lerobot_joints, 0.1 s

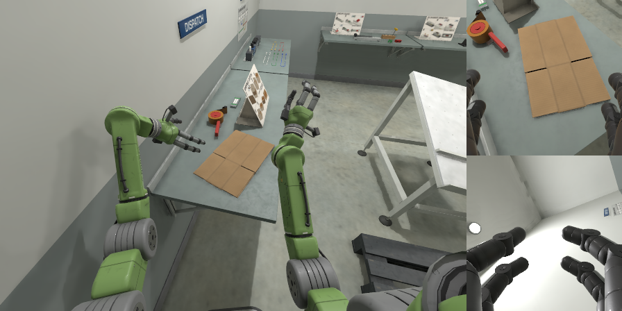R joints -1 -12 57 76 98 27 84, 686 -280 487, 85 -37 39, 50 28 -82, 36, tips 18 -26 146, 18 26 146, -18 26 146, -18 -26 146. L joints 8 17 45 69 75 -116 83, 684 134 321, 55 -52 -66, -76 -64 -13, 126, tips 18 74 147, 18 -74 147, -18 -74 147, -18 74 147. Torso joints 785. Base. Camera 114 -3 783, 70 -5 -72, -7 -100 0
{"right_j1.pos": -1.2, "right_j2.pos": -11.8, "right_j3.pos": 57.3, "right_j4.pos": 75.5, "right_j5.pos": 97.8, "right_j6.pos": 27.3, "right_j7.pos": 84.0, "right_grip.pos": 28, "right_thumb_x.pos": 18.4, "right_thumb_y.pos": -26.1, "right_thumb_z.pos": 146.5, "right_index_x.pos": 18.4, "right_index_y.pos": 25.8, "right_index_z.pos": 146.1, "right_middle_x.pos": -18.4, "right_middle_y.pos": 25.8, "right_middle_z.pos": 146.1, "right_ring_x.pos": -18.4, "right_ring_y.pos": -25.9, "right_ring_z.pos": 146.1, "left_j1.pos": 7.8, "left_j2.pos": 17.0, "left_j3.pos": 45.3, "left_j4.pos": 68.9, "left_j5.pos": 74.6, "left_j6.pos": -116.0, "left_j7.pos": 83.0, "left_grip.pos": 100, "left_thumb_x.pos": 18.4, "left_thumb_y.pos": 74.0, "left_thumb_z.pos": 146.6, "left_index_x.pos": 18.4, "left_index_y.pos": -74.1, "left_index_z.pos": 146.5, "left_middle_x.pos": -18.4, "left_middle_y.pos": -74.1, "left_middle_z.pos": 146.5, "left_ring_x.pos": -18.4, "left_ring_y.pos": 74.1, "left_ring_z.pos": 146.5, "t1.pos": 784.9, "forward.pos": 0.0, "left.pos": 0.0, "turn_left.pos": 0.0}

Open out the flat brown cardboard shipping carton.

{"right_j1.pos": -1.2, "right_j2.pos": -11.7, "right_j3.pos": 57.3, "right_j4.pos": 75.5, "right_j5.pos": 97.8, "right_j6.pos": 27.2, "right_j7.pos": 84.1, "right_grip.pos": 29, "right_thumb_x.pos": 18.4, "right_thumb_y.pos": -25.8, "right_thumb_z.pos": 146.4, "right_index_x.pos": 18.4, "right_index_y.pos": 26.2, "right_index_z.pos": 146.2, "right_middle_x.pos": -18.4, "right_middle_y.pos": 26.2, "right_middle_z.pos": 146.2, "right_ring_x.pos": -18.4, "right_ring_y.pos": -26.2, "right_ring_z.pos": 146.2, "left_j1.pos": 7.8, "left_j2.pos": 17.1, "left_j3.pos": 45.3, "left_j4.pos": 68.9, "left_j5.pos": 74.5, "left_j6.pos": -116.0, "left_j7.pos": 83.0, "left_grip.pos": 100, "left_thumb_x.pos": 18.4, "left_thumb_y.pos": 74.0, "left_thumb_z.pos": 146.6, "left_index_x.pos": 18.4, "left_index_y.pos": -74.1, "left_index_z.pos": 146.5, "left_middle_x.pos": -18.4, "left_middle_y.pos": -74.1, "left_middle_z.pos": 146.5, "left_ring_x.pos": -18.4, "left_ring_y.pos": 74.1, "left_ring_z.pos": 146.5, "t1.pos": 784.9, "forward.pos": 9.8, "left.pos": -45.0, "turn_left.pos": 3.3}
